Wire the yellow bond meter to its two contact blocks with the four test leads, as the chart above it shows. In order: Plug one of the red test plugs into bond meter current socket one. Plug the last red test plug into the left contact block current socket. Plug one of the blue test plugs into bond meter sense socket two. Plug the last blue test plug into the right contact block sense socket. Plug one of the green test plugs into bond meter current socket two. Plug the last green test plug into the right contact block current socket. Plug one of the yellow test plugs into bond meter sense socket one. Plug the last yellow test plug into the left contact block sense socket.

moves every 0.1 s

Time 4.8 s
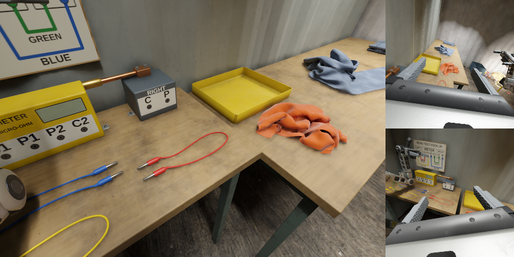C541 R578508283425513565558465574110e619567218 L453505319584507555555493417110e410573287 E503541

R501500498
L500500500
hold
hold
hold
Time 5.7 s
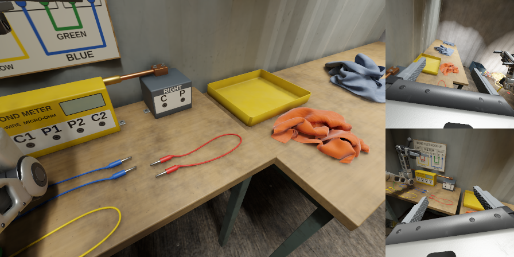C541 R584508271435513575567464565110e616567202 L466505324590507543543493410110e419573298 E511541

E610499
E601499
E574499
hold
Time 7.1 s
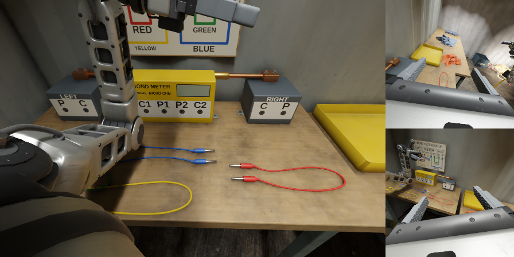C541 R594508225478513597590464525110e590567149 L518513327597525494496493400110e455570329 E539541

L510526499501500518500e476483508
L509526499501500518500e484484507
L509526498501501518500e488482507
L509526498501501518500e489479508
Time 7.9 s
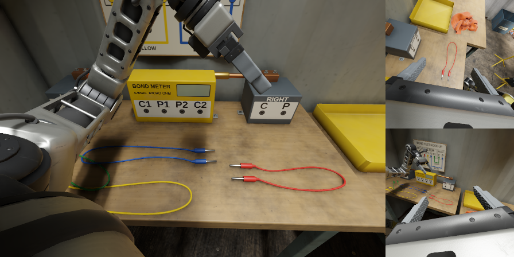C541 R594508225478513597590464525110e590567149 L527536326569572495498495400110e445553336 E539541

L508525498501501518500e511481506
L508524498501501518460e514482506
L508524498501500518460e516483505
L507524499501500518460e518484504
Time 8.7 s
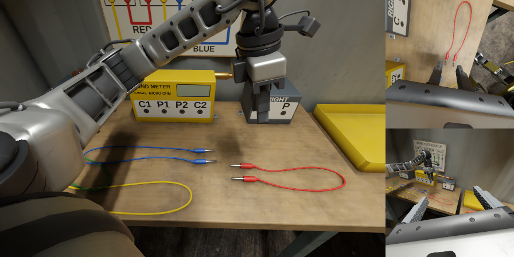C541 R594508225478513597590464525110e590567149 L533557325520598497499497400032e460539340 E539541

L507523499501500518500e526487498
L507522498501501517500e526488497
L507522498502501517500e527487496
L507522499502500518500e530489494
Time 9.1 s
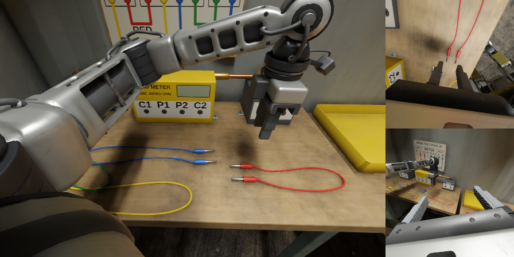C541 R594508225478513597590464525110e589567149 L536567324493600499499499400032e472533338 E539541

Re500499500 L507521498501500518500e531490492
L505522498501501517500e530491490
L503525499501501515500e527494490
L502528499501500512500e521495491
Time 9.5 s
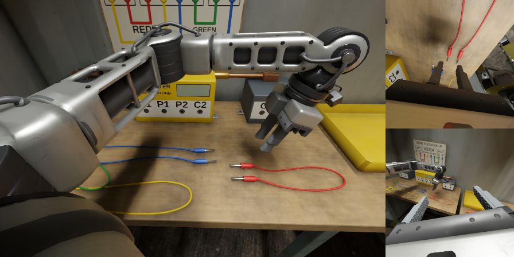C541 R594508225478513597590465525110e589567149 L538577323467595500498500400032e485529334 E539541

L497531499500500507500e511494495
L494530500500500502500e499496500
L495518500e498497501
L498506500e498499501
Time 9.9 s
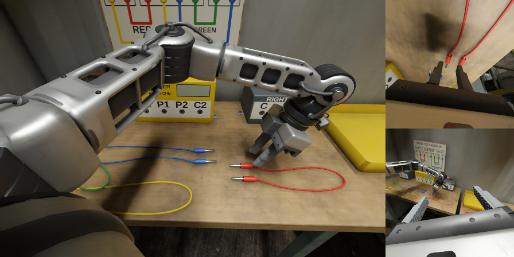C541 R594508225478513597590464525110e590567149 L537589323461592501498500400032e487527333 E539541

hold
hold
L498509502
L496517503500501500500
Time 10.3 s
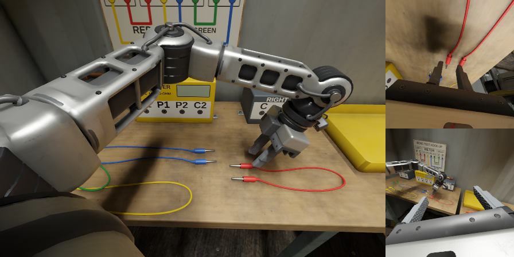C541 R594508225478513597590464525110e589567149 L536590324462592501498500400032e487528333 E539541

L494519503
L493517502
L495512500
L497506499
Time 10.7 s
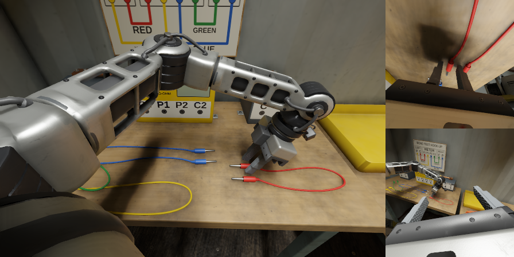C541 R594508225478513597590464525110e589567149 L534597324462592501498500400032e485532334 E539541

hold
hold
L500500501500500500468
hold
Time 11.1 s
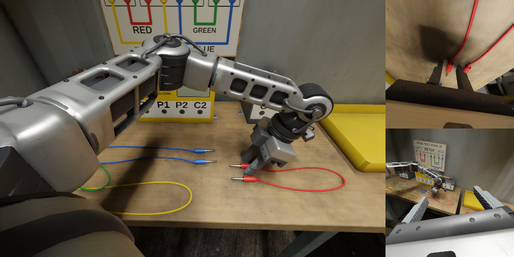C541 R594508225478513597590464525110e589567149 L534598324462592501498500400031e485532334 E539541

hold
hold
hold
hold
L500491501500508500500
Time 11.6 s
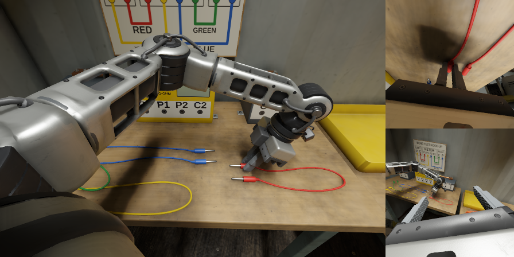C541 R594508225478513597590464525110e589567149 L534598324462592501496500400012e485532334 E539541

L498482503500516500500
L489480506500519500500
L479484509500518500500
L471490512500518500500
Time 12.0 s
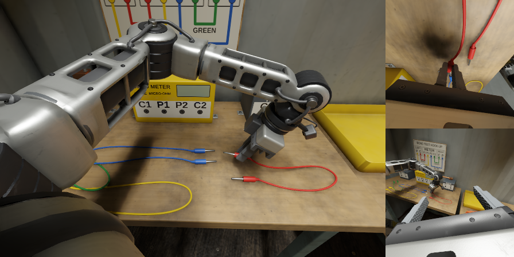C541 R594508225478513597590464525110e589567149 L527590328464593512469500405012e480527336 E539541

L467495514500518501500
L465498514500518501500
L465498514500518500500
L466498514500518500500
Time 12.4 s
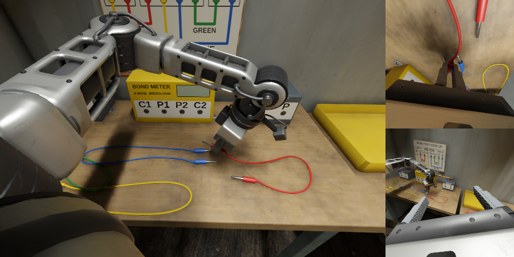C541 R594508225478513597590464525110e589567149 L512589334469592522444501417012e463525339 E539541

L466498513500518501500
L466497513500519501500
L466497514500519500500
L466498514500518500500
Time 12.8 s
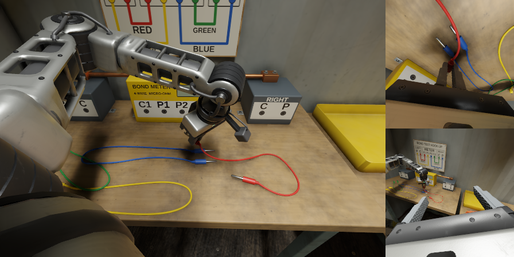C541 R594508225478513597590464525110e589567149 L497588340476592530422500437012e443525338 E539541

L466498513500518501500
L466498513500518501500
L466498513500518500500
L466498513500518500500
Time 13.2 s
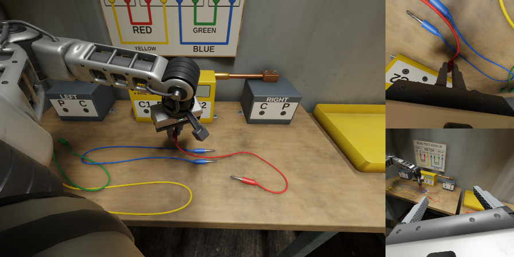C541 R594508225478513597590464525110e589567149 L482587345485592535408500460012e421527331 E539541

L466498513500519501500
L466497513500519501500
L466497513500518501500
L467498513500518501500
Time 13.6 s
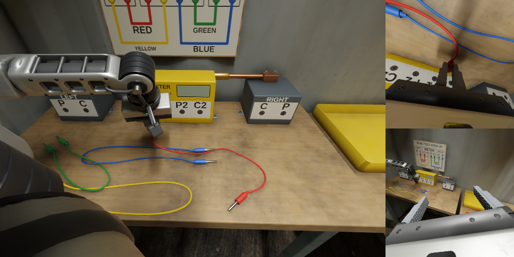C541 R594508225478513597590464525110e589567149 L467586351495592538401499487012e402532316 E539541

L469500515500518500500e471518461
L475503518500512500500e481514473
L483505518500505500500
L492504512500502501500
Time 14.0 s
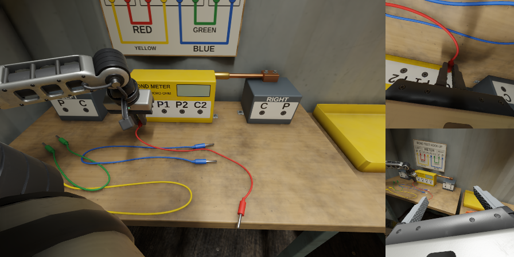C541 R594508225478513597590464525110e590567149 L457587358501592538400500502012e393537304 E539541

hold
L500500500
hold
L500500500
L502500503
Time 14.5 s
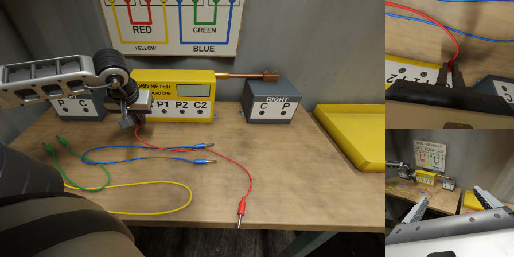C541 R594508225478513597590464525110e590567149 L457587359500592539400499502012e393537304 E539541

L504500507501500500500
L504501508
L502500507
L500500512
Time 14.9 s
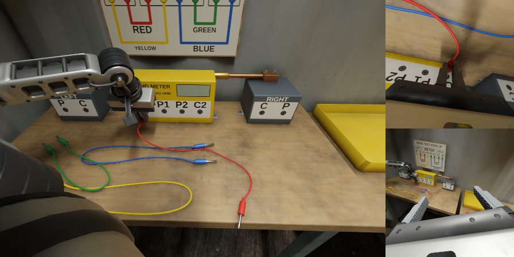C541 R594508225478513597590464525110e590567149 L459587362500592539400499502012e395536306 E539541

L500500518
L500500519
L500500517
L500500513
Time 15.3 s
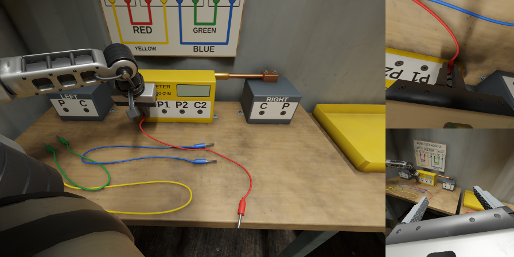C541 R594508225478513597590464525110e590567149 L459587368500593538400499503013e397535310 E539541

hold
hold
hold
L500501512
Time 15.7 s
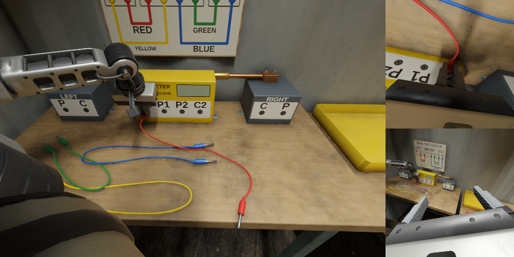C541 R594508225478513597590464525110e590567149 L459587369500593538400499503012e397535311 E539541

L500502516
L500502514
hold
L499500505
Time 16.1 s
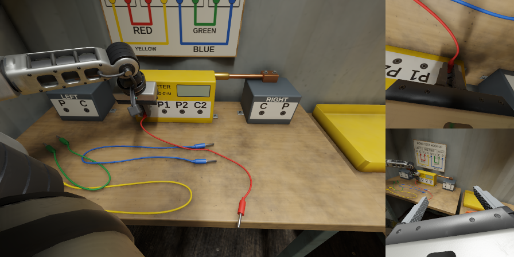C541 R594508225478513597590464525110e589567149 L459587370500593537400499503012e398534312 E539541

L499499500
L500499498
hold
hold
L500499499500500500520
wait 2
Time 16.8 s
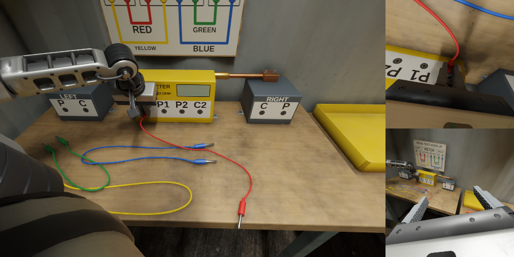C541 R594508225478513597590464525110e590567149 L459587369500592539400499502012e397535310 E539541

hold
hold
hold
hold
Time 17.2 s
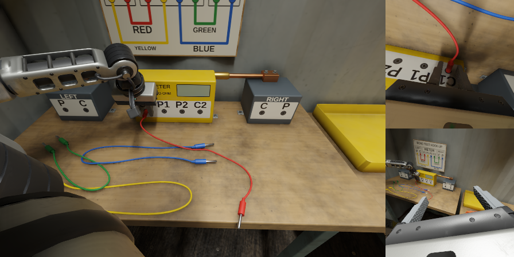C541 R594508225478513597590464525110e590567149 L459587369500592539400499502032e397535310 E539541

hold
L504488490
L510477481500498500500
L517480476500491500500
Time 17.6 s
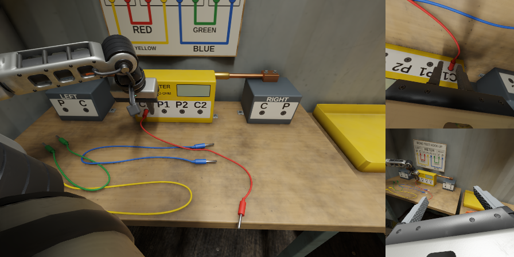C541 R594508225478513597590464525110e590567149 L462581364499592540400500499032e397535310 E539541

L523490475500485499500
L526496474500482499500
L527499474499481500500
L528500474499481500500
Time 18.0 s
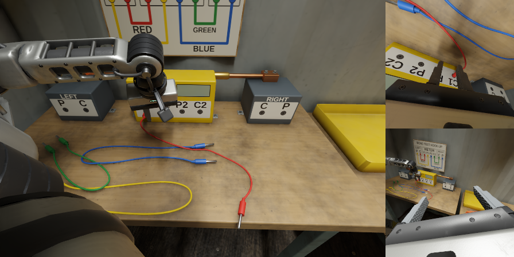C541 R594508225478513597590464525110e590567149 L473579352489592538404500473032e406530320 E539541

L528500474500481499500e536485527
L527499474500481499500e538483525
L527499475500481499500e540483522
L527500474499481499500e543486519
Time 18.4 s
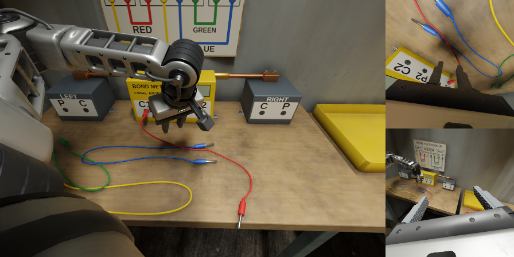C541 R594508225478513597590464525110e590567149 L485579341480592534415501447032e423523331 E539541

L527499474499481499500e542491517
L528499474499481499500e545492514
L528500474500481499500
L528500474500481499500
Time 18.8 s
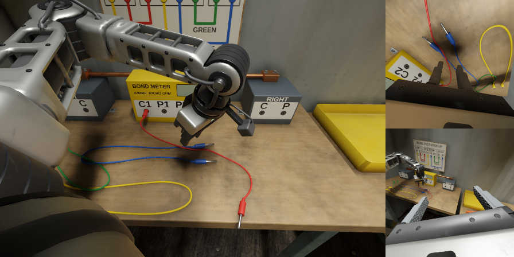C541 R594508225478513597590464525110e589567149 L497579329472592526434501425032e442519337 E539541

L528500473500481499500e543488503
L528500473500481499500e540484500
L528499474500481499500e540488497
L528499474499481499500
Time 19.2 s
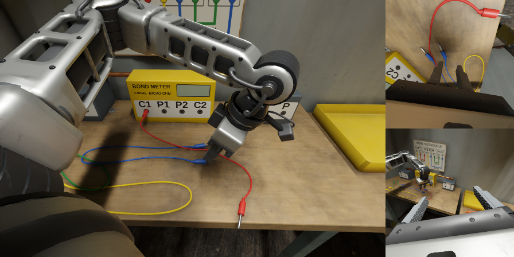C541 R594508225478513597590464525110e589567149 L510578318467593517458502409032e461515338 E539541

L528500474499482499500
L528500473500482499500
L528499473500481499500
L529499473500481499500
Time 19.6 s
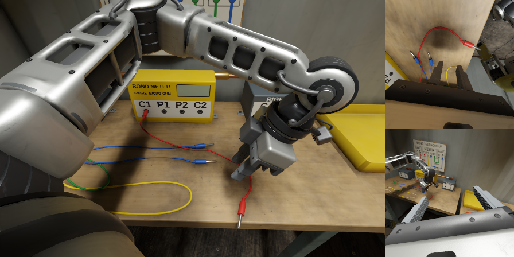C541 R594508225478513597590464525110e589567149 L522578306464593507485502401032e477515335 E539541

L529500474500482498500
L529500474500482499500
L529500473499481499500
L529499473499481499500
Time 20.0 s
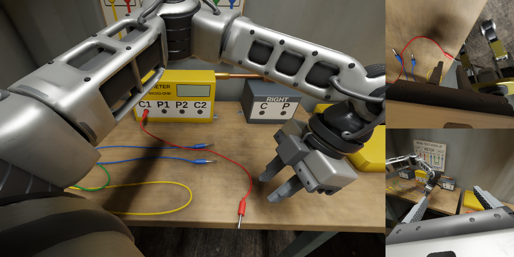C541 R594508225478513597590464525110e589567149 L535578294465594496514501401032e490515330 E539541

L528499474500482499500
L529500474500482499500
L530500473500481499500e523499483
L529499473500481499500
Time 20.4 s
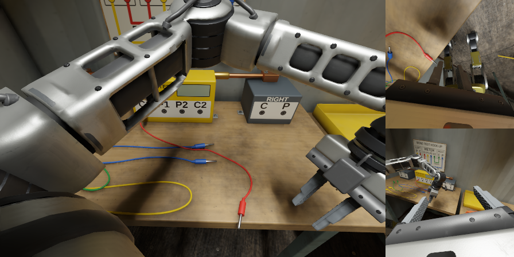C541 R594508225478513597590464525110e590567149 L548577282468594487541501409032e501516323 E539541

L529499474500482499500
L529500474499482499500
L526500477499484499500
L516500486500490499500
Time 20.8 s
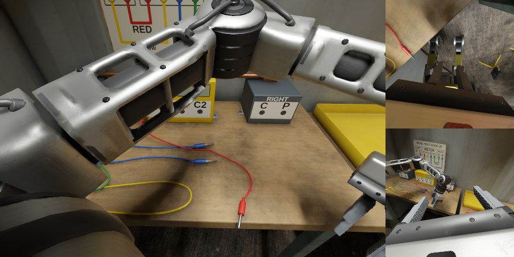C541 R594508225478513597590464525110e590567149 L560577272473594479562500422032e510517315 E539541

hold
hold
hold
hold
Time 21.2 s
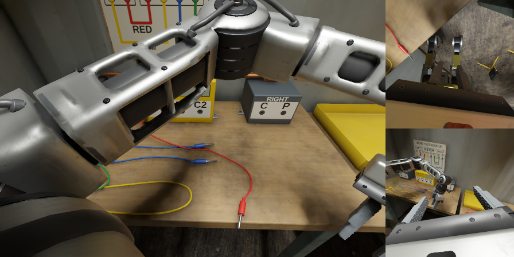C541 R594508225478513597590464525110e590567149 L560577272474594479563500422032e510517315 E539541

B500500507
B500500521
B500500536
B500500548
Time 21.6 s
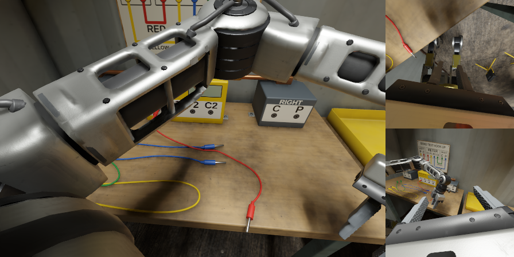C541 R594508225478513597590464525110e588567147 L560577272474594479563500422032e512517314 E539541

R500500501 B500500558
B500500566
B500500570
B500500571
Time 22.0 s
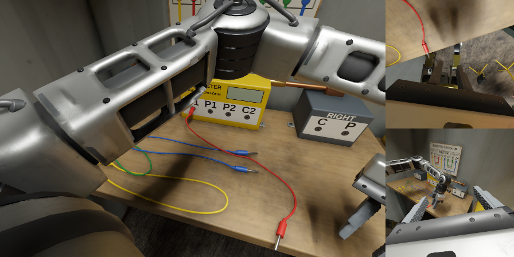C541 R594508225478513597590464525110e588567146 L560577272474594479563500422032e513517314 E539541

B500500570
B500500565
B500500557
B500500546
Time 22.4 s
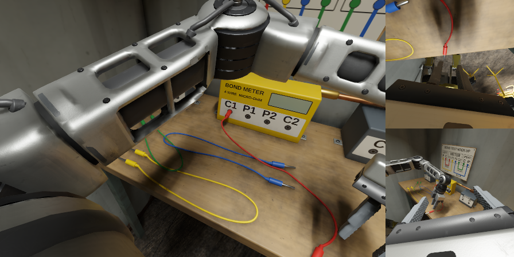C541 R594508225478513597590464525110e588567147 L560577272474594479563500422032e512517314 E539541

B500500533
B500500519
R500500499
hold
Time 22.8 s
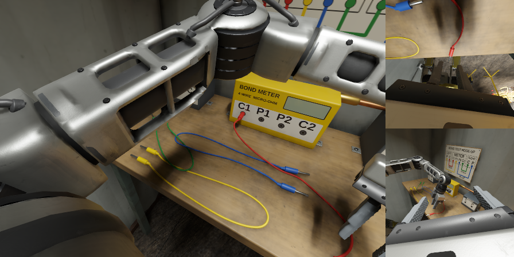C541 R594508225478513597590464525110e590567149 L560577272474594479563500422032e510517315 E539541

R500500499
hold
hold
L502511502
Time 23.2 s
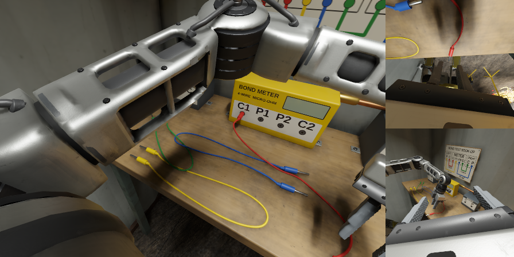C541 R594508225478513597590464525110e590567149 L560578272474594479563500422032e510517315 E539541

L504522503
L501526500
L497523497
L497514497
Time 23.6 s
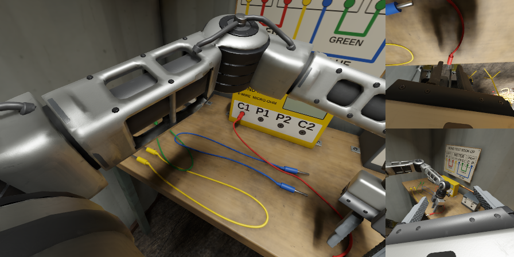C541 R594508225478513597590464525110e590567149 L560588272474594479563500422032e512522315 E539541

hold
hold
hold
L498509498500499500500
L496518495500498500500
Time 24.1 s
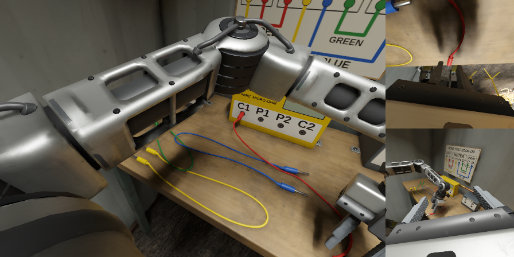C541 R594508225478513597590464525110e590567149 L560590271474594479563500423032e512523315 E539541

L495520495
L495517496
L497512497
L498506498
